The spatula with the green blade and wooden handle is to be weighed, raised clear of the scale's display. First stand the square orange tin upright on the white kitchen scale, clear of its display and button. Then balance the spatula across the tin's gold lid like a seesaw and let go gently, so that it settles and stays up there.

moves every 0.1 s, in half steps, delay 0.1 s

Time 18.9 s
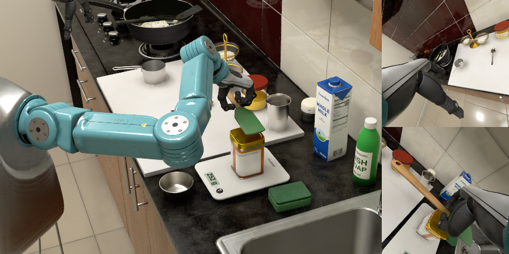C534 R517722599499600500595500530003t518534606i519559607m506545563e479687522 L409686669500600500455500410096t515512623i521394624m504394625e329657664

R511540487
R503522497
R500508500
hold
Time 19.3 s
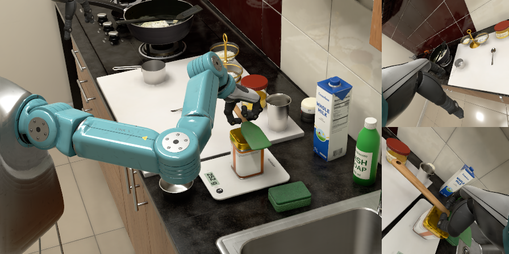C534 R520729596500600500595500530003t518534606i519559607m506545563e478695519 L409686669500600500455500410096t515512623i521394624m504394625e329657664

hold
R498512506
R497524508
R498524506
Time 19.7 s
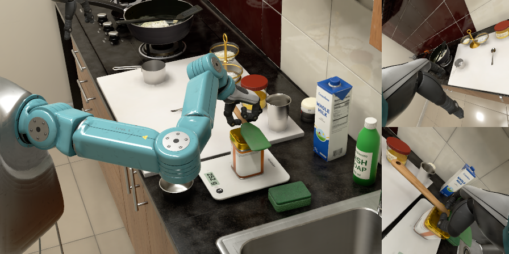C534 R520732597500600500595500530003t518534606i519559607m506545563e478695519 L409686669500600500455500410096t515512623i521394624m504394625e329657664

R499520502
R499516502
R499514502
hold
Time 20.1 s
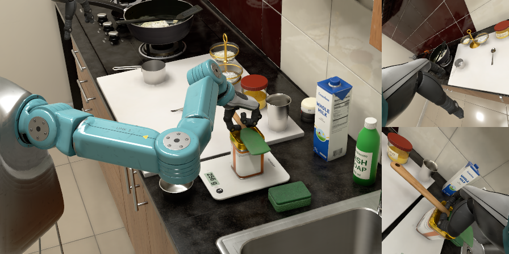C534 R519736597500600500595500530003t518534606i519559607m506545563e478695519 L409686669500600500455500410096t515512623i521394624m504394625e329657664

hold
hold
Rt500502499i500496498
Rt501500500i500499500
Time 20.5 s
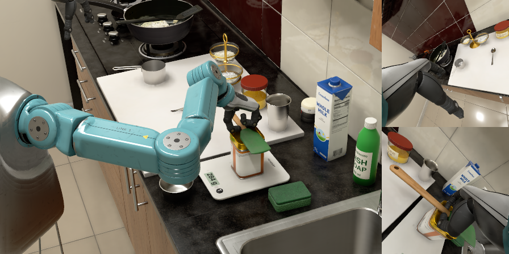C534 R519736598500600500595500530003t518534606i519559607m506545563e478695519 L409686669500600500455500410096t515512623i521394624m504394625e329657664

Rt500499500i500501500
Rt500498500i500502500
Rt500497501i500502500
Rt500496501i500503500
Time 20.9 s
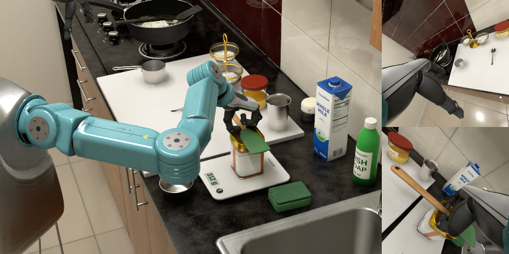C534 R519736598500600500595500530006t518532606i518561608m506545563e478696519 L409686669500600500455500410096t515512623i521394624m504394625e329657664

Rt499493500i499508500m500499504
Ri499507500m500500506
Rt499497500i499504500m500500506
Rm500500506
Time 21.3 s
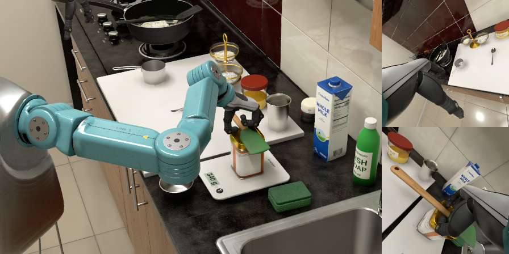C534 R519736598500600500595500530016t517525606i517568608m506544568e478696519 L409686669500600500455500410096t515512623i521394624m504394625e329657664

R500496500t499495500i499506500m500499505
R500488500t499490501i498513500
R500470500t497487506i498515506m500500502
R500450500t499491506i499509506
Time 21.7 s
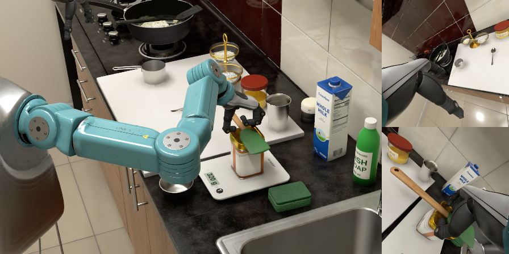C534 R519734597500600500595500530027t516518607i516577608m506543573e478695519 L409686669500600500455500410096t515512623i521394624m504394625e329657664

R496428499i500503505
R491414497t499498502
R481410493t500499501
R472416490
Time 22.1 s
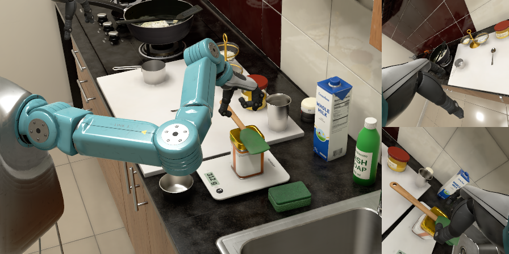C534 R518718597500600500595500530037t515511613i515583614m506544574e479691520 L409686669500600500455500410096t515512623i521394624m504394625e329657664

R469432491
R477454494
R487474495
hold
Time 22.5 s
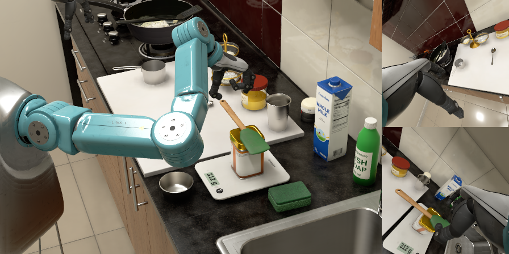C534 R512706595500600500595500530038t515511614i515583614m506544574e479686521 L409686669500600500455500410096t515512623i521394624m504394625e329657664

hold
hold
hold
hold
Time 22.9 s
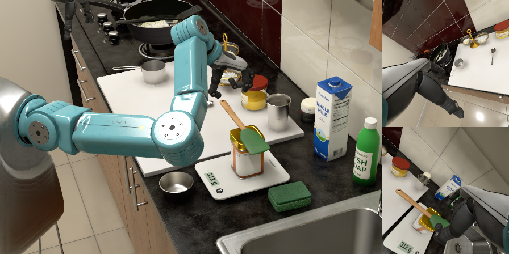C534 R512705595500600500595500530038t515511614i515583614m506544574e479686521 L409686669500600500455500410096t515512623i521394624m504394625e329657664

hold
hold
hold
hold
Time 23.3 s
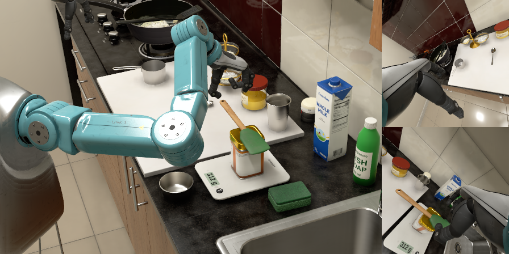C534 R512705595500600500595500530038t515511614i515583614m506544574e479686521 L409686669500600500455500410096t515512623i521394624m504394625e329657664

done
